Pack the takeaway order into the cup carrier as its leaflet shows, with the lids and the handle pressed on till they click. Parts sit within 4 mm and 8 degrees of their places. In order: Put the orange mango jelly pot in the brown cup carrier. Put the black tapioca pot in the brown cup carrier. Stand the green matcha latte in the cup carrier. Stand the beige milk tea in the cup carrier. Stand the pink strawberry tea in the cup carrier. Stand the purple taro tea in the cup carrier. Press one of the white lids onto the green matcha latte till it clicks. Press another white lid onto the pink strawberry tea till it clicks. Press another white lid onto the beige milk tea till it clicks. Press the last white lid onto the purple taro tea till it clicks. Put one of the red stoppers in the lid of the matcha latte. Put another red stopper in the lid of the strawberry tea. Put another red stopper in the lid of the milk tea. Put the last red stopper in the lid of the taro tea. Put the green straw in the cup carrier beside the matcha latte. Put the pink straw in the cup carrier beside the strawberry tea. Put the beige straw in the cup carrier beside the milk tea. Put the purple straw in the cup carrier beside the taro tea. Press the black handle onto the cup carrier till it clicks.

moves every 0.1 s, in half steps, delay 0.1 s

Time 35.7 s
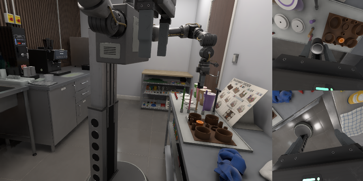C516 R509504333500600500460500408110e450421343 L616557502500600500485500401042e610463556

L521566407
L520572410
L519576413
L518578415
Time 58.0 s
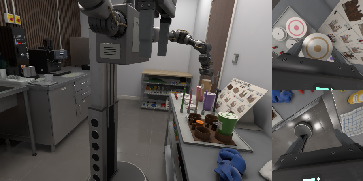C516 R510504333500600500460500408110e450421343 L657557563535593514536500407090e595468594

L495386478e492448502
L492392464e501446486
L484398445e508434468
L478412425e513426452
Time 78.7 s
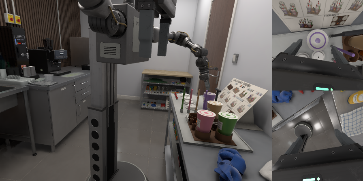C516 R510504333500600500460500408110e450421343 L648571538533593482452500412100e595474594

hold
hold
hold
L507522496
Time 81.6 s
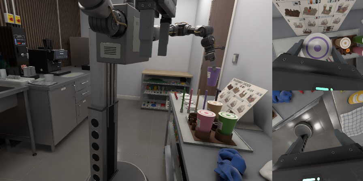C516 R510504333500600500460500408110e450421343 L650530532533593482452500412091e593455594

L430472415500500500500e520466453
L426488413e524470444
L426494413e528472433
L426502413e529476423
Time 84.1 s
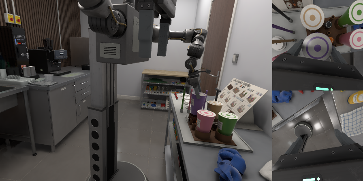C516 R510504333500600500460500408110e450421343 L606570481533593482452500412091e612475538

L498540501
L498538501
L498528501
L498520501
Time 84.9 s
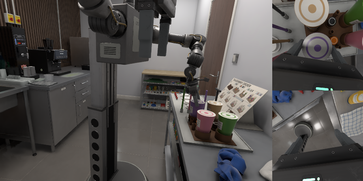C516 R510504333500600500460500408110e450421343 L606583481533593482452500412091e611484538

hold
hold
hold
L500496500
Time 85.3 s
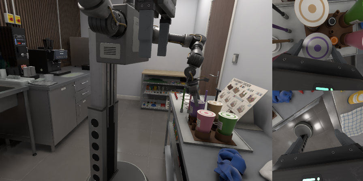C516 R510504333500600500460500408110e450421343 L606583481533593482452500412091e611484538

hold
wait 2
L498498501
L498500501500500500514
L498500501500500500510
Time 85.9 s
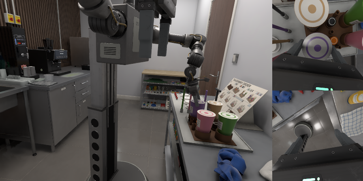C516 R510504333500600500460500408110e450421343 L606583481533593482452500412091e611484538

hold
hold
L501494502
L501470502
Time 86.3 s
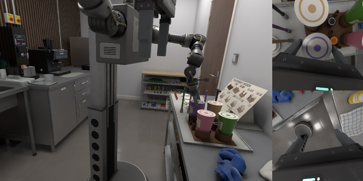C516 R509504333500600500460500408110e450421343 L606583481533593482452500412101e611484538

L501444506
L503422528501498502500
L509414552504496503492
L515424578502496504500e493432585
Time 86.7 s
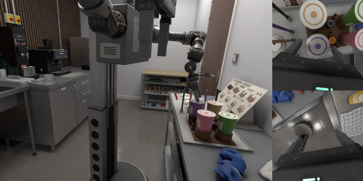C516 R510504332500600500460500408110e450421343 L607573483533593482452500412101e612477541

L519444594503496505500e484448610
L522464609504494507500e476464620
L524478612505490509500e468482622
L521492611506490511500e461496618
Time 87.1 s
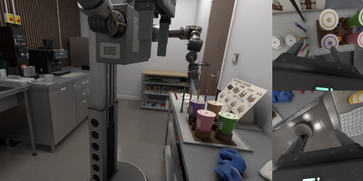C516 R509504333500600500460500408110e450421343 L610560501530594485455500411093e609465561

L522498613505492509500e452502619
L521506611504492507500
L522512613504492507500
L521520611504492507500
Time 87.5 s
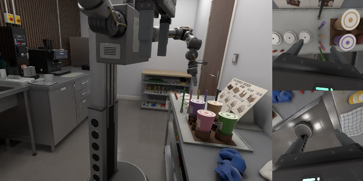C516 R510504333500600500460500408110e450421343 L615559524525596489461500408093e599465586

L521526611504492507500
L522532609505492509500
L520538605503492510500
L521542602502492508500
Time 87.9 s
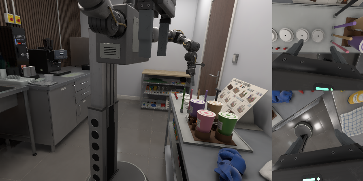C516 R509504333500600500460500408110e450421343 L620566550519598493467500406093e585472606

L519544603504492507500
L519546603504492507500
L519548603504492507500
L521546602504492507500
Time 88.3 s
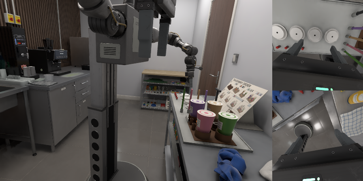C516 R509504333500600500460500408110e450421343 L623574568514599496471500404093e579475612

L521546602501494506500
L521546602501492506500
L519546603504492507500
L520546601504492507500
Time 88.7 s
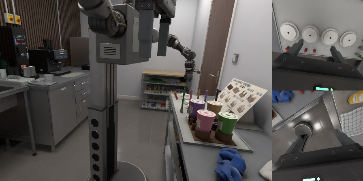C516 R510504333500600500460500408110e450421343 L627584589509600497476500403093e577478614

L520546601502492508500
L519546599502492508500
L519544594502492508500e530548463
L516542580503494505500
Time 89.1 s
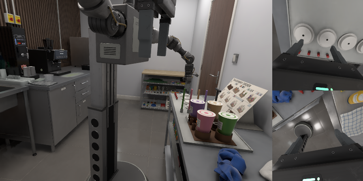C516 R509504333500600500460500408110e450421343 L631593610503600499482499402093e581483609

L512536561
L508530536
L502524517
hold
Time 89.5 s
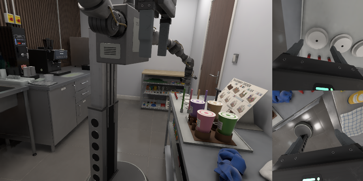C516 R510504333500600500460500408110e450421343 L634601623500600500484500401093e586493602

hold
hold
L500500500
hold
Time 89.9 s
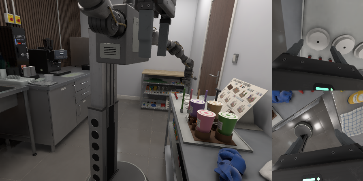C516 R510504333500600500460500408110e450421343 L634603624500600500484500401093e586495601

hold
L500504500
L500524500
L500544500
L500546500
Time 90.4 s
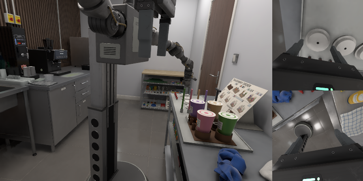C516 R509504333500600500460500408110e450421343 L634607624500600500484500401093e587500599

L500532500500500500481
L500516500
L500508500
hold
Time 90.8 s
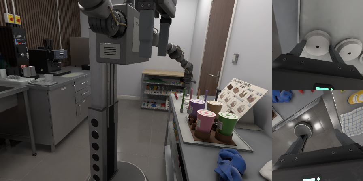C516 R510504333500600500460500408110e450421343 L634611624500600500485500401080e588504596

hold
hold
L500504500501500502490
hold
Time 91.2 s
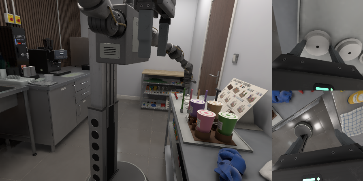C516 R509504333500600500460500408110e450421343 L634611624500600500485500401080e588504596

L500504500500500500500
hold
hold
L499474498
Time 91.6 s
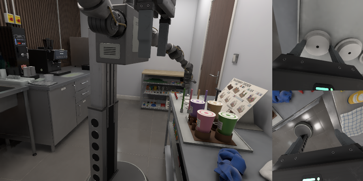C516 R509504333500600500460500408110e450421343 L634611624500600500485500401080e588505596

L500442496
L498412483
L494402463
L493408436
